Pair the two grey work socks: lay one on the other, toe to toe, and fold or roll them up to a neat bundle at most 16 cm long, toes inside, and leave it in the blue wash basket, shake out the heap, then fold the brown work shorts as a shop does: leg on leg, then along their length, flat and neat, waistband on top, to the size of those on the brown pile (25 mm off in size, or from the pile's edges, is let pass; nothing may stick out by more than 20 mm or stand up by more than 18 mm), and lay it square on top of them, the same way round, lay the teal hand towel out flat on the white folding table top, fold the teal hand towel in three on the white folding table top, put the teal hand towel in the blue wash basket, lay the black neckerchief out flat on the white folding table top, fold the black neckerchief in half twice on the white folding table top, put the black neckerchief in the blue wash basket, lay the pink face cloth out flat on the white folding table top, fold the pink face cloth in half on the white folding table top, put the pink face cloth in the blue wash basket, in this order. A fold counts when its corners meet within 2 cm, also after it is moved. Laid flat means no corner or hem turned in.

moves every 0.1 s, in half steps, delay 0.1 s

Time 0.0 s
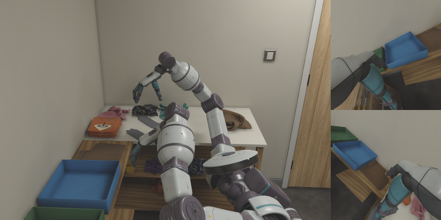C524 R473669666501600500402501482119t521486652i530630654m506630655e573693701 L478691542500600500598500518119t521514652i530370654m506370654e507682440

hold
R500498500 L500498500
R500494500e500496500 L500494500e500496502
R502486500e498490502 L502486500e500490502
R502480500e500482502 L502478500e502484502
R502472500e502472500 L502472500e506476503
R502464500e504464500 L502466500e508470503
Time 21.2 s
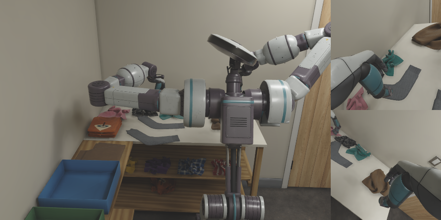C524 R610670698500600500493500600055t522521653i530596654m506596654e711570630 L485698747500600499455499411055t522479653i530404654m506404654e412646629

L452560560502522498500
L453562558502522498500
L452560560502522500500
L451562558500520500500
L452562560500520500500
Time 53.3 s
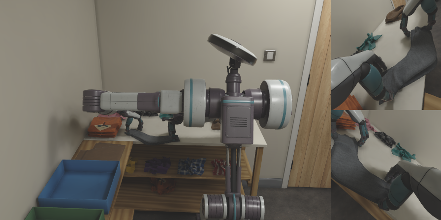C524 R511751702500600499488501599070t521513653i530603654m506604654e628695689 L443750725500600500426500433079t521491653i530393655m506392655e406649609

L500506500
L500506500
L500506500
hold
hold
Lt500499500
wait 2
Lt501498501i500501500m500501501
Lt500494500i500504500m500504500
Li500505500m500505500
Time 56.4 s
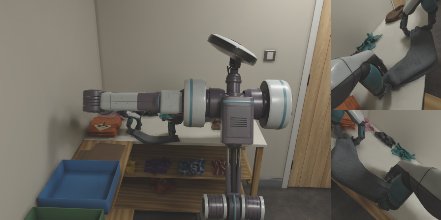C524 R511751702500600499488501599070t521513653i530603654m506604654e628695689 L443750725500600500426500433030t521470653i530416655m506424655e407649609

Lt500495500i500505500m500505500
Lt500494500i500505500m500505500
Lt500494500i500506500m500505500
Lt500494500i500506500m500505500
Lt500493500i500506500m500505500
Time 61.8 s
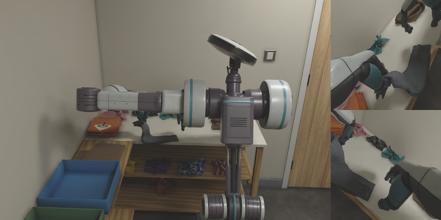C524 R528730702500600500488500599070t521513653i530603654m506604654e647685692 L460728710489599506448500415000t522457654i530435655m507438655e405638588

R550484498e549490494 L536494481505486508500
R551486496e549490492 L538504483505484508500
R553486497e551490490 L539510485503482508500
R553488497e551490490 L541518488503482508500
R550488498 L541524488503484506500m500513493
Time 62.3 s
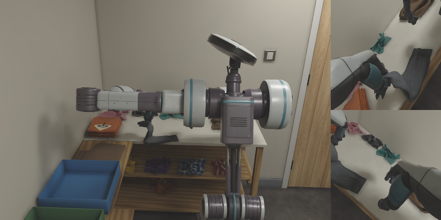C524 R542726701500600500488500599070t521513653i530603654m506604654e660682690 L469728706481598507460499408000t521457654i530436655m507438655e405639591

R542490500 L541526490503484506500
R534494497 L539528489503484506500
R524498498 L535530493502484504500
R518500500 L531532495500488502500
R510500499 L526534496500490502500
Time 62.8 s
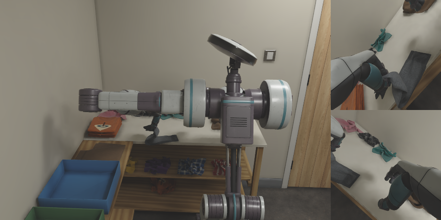C524 R551724700500600500488500599070t521513653i530603654m506604654e669682688 L479735703476597506474500404000t521457654i530436655m508438656e405645601

R506500499 L522532496500492500500
R504500500 L518526496500494500500
L510518497500496500500
L506508499
L502502500500498500500
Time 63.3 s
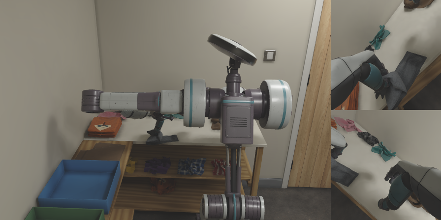C524 R553724700500600499488501599070t521513653i530603654m506604654e670682687 L483742702475597505479500402000t521457654i530436655m508438656e406648607

hold
hold
hold
hold
L496496500502500504500
L492490501501502508500
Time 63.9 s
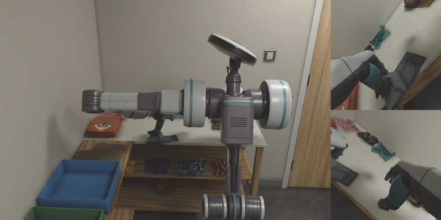C524 R552724700500600499488501599070t521513653i530603654m506604654e670682687 L483742703474596505480500402000t521457654i530436655m508438656e406648607

L488484503503504512500
L484480505505506516500
L480478504506506521500
L478476504508506525500
L478476504508506527500
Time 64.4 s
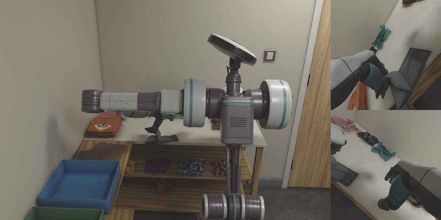C524 R552724700500600499488501599070t521513653i530603654m506604654e670682687 L478737704460591511475501403000t521457654i530436655m508438656e406648606

L480478504508506527500
L480482504508506525500
L478486504508508525500
L476492504508508527500
L478496504508506527500
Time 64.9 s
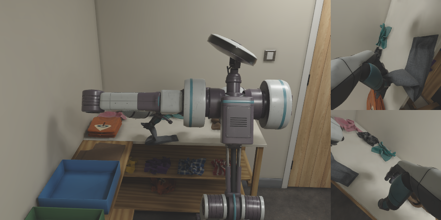C524 R552724700500600499488501599070t521513653i530603654m506604654e670682687 L471732705441578520468501405000t521457654i530436655m508438656e406648607

L480498504508506527500
L478500504508506525500
L476504504510506525500
L473506506510504525500
L474508504510504525500
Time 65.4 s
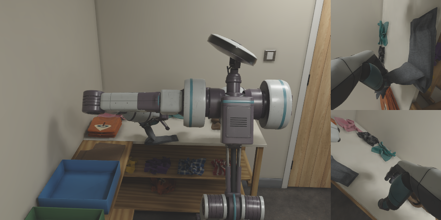C524 R552724700500600499488501599070t521513653i530603654m506604654e670682687 L465731707427561529464500407000t522457654i530436655m508438656e406651608

L476508504510504525500
L480508504512504525500
L484508503510504525500
L490508501510502525500
L498510500508500523500
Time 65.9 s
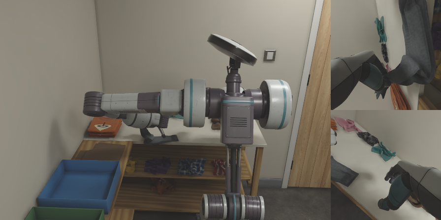C524 R552724700500600499488501599070t521513653i530603654m506604654e670682687 L459732708416541536461500408000t522456654i530436655m508438656e407655611

L510516497507498517500e514530541
L521520494505494514500
L531524491505494512500
L539530485505492512500
L542530484505492512500
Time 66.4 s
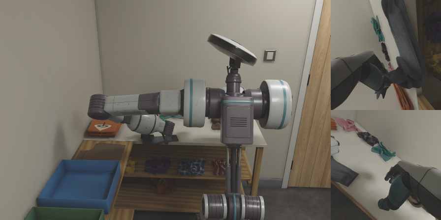C524 R552724700500600499488501599070t521513653i530603654m506604654e670682687 L464737706410528534464500407000t522456654i530436655m508438656e412665623

L542528484503494510500
L533522489503496508500
L525514492501496506500
L512508495
hold
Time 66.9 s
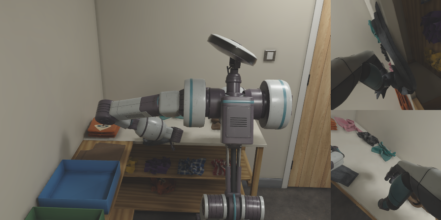C524 R552724700500600499488501599070t521513653i530603654m506604654e670682687 L472742703407521532468500405000t522456654i530436655m508438656e417675632

hold
hold
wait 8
L500492500500502500500
L498486500500504498500
L492476501500506498500
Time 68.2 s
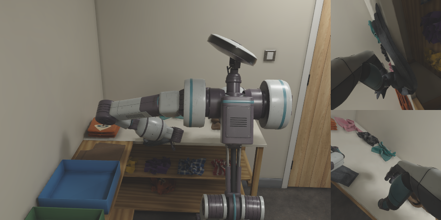C524 R552724700500600499488501599070t521513653i530603654m506604654e670682687 L472741703408522533466500406000t522456654i530436655m508438656e417674631

L488470501498506496500
L486462503498508496500
L484460505498510496500
L479462506498512496500
L477464508497512494500
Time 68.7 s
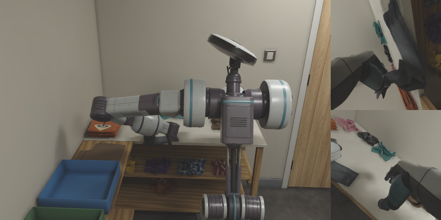C524 R552724700500600499488501599070t521513653i530603654m506604654e670682687 L468732704412525539459500409000t522456654i530436655m508438656e411664622

L475466508497510494500
L475466508499510494500
L475470510499512494500
L473474512497514494500
L471476511497514494500
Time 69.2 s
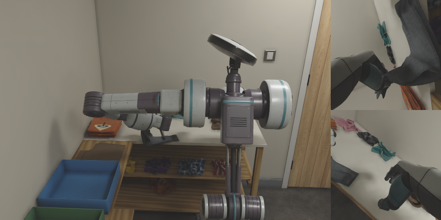C524 R553724700500600499488501599070t521513653i530603654m506604654e670682687 L462724707418531547450500413000t522456654i530436655m508437656e406651607

L469476513497514494500
L469480513497514494500
L471486513496514496500
L477490512498510496500
L483492509498508498500e499490468
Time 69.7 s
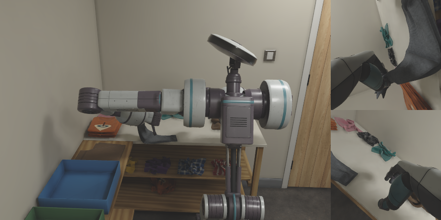C524 R552724700500600499488501599070t521513653i530603654m506604654e670682687 L455720710425536555441500419000t522456654i530436655m508437656e405642594

L492496505e500498480
Le501498494
hold
hold
hold
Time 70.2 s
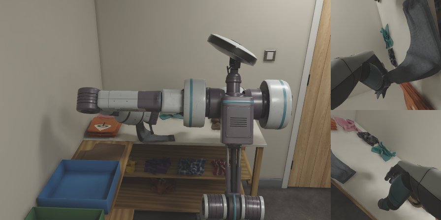C524 R552724700500600499488501599070t521513653i530603654m506604654e670682687 L454719711426537556440500420000t522456654i530436655m508437656e405641592

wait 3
L497502506500502498500
L495506512498502498500
L490510517496504496500
L490512523496504496500
L488516525497506494500
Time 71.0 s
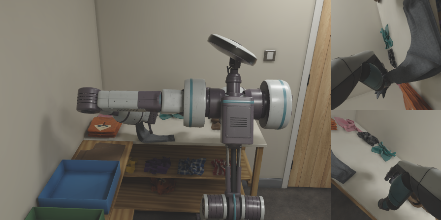C524 R552724700500600499488501599070t521513653i530603654m506604654e670682687 L452721714428540557438500421000t522456654i530436655m508437656e405641592

L492520523495508493500
L492522517493508493500
L495522512495506493500
L497524506498504496500
L502526500502502500500
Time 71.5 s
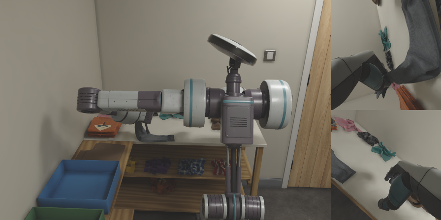C524 R552724700500600499488501599070t521513653i530603654m506604654e670682687 L451727719433546559434500425000t522456654i530436655m508437656e405641593

L506530497506500505500
L511532493505498507500
L515530489507496509500
L517528487507494511500
L519524488507492511500
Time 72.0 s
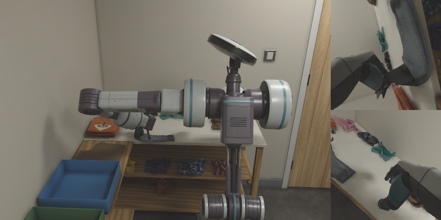C524 R552724700500600499488501599070t521513653i530603654m506604654e670682687 L454734717429538559436500423000t522456654i530436655m508437656e405647600

L523520488509490511500
L525516484509488511500
L527516484509488511500
L529512485507488511500
L530514483507488513500
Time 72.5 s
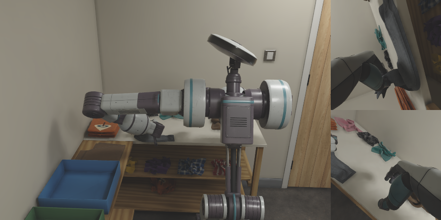C524 R552724700500600499488501599070t521513653i530603654m506604654e670682687 L460738713421527555443500418000t522456654i530436655m508437656e408656612

L527514484507488513500
L527516484507490511500e519542552
L527514486507492511500
L527512486505492510500
L527512486505490508500
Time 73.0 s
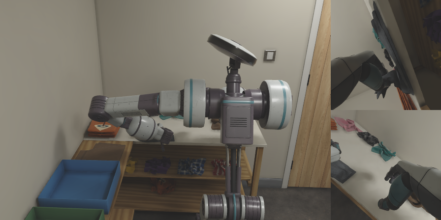C524 R552724700500600499488501599070t521513653i530603654m506604654e669682687 L467741709415516550450500413000t522456654i530436655m508437656e412667623

L527512486505490508500
L525512486503492508500
L521510488503494508500
L517506491503494506500
L510504495
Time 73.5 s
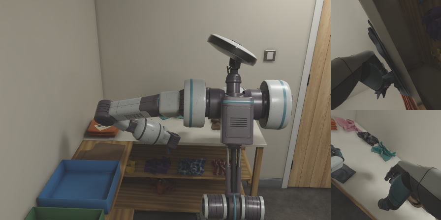C524 R552724700500600499488501599070t521513653i530603654m506604654e669682687 L473743705411508544455500411000t522456654i530436655m508437656e417676631

L504502496
hold
hold
hold
L502500500502500502500
L506500499502500504500
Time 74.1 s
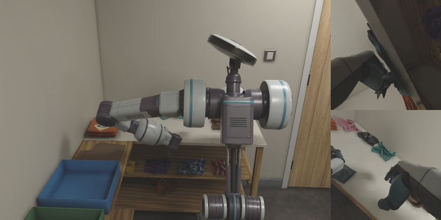C524 R552724700500600499488501599070t521513653i530603654m506604654e669682687 L473743705410508544456500410000t522456654i530436655m508437656e418677632

L508502497502498504500
L510500497503498506500
L512500495503500506500
L510500495503500506500
L510500495501500506500
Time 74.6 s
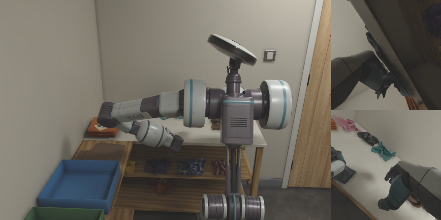C524 R553724700500600499488501599070t521513653i530603654m506604654e669682687 L476743704410502544456500410000t522456654i530436655m508437656e420680634

L506500497502500504500
hold
hold
hold
L502500500t503470488i499516492m499508494
L504500498t500498498i500491500m498484500
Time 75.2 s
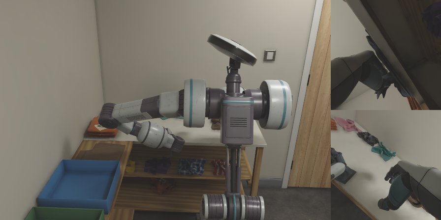C524 R552724700500600499488501599070t521513653i530603654m506604654e669682687 L477743704410500544456500410000t522456654i530436655m508437656e421681635

L506498497t499531501i500465502m498465501
L508498497t500542501i499461501m499454500
L510498497t500539499i499470499m499466498
L512498495t500519498i500481497m500482497
L510496495t500506499
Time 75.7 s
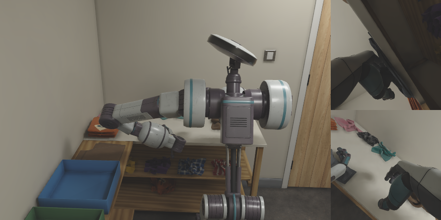C524 R552724700500600499488501599070t521513653i530603654m506604654e669682687 L479743703410500544456500410086t522496653i530393655m506388654e421683636

L508496497i500494500m500498500
L506498499i500498500
L506500499
hold
hold
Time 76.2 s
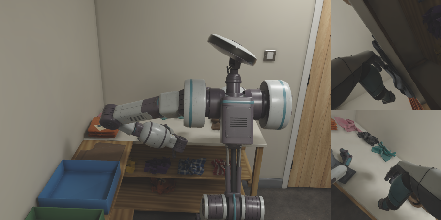C524 R552724700500600499488501599070t521513653i530603654m506604654e669682687 L481742702410500544456500410091t522498653i530387654m506386654e422684637

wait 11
R506496499e506490501 L502488498498498496500t500497500i500505500m500504500e498488504
R514494499 L502474498497498492500t500496500i500506500m500505500
R524488498 L504454500493498485500t500496500m500505500
R528488497500500500500 L506446501490496481500t500496500m500503500
R532484497 L508444501488496477500i500503500m500501500
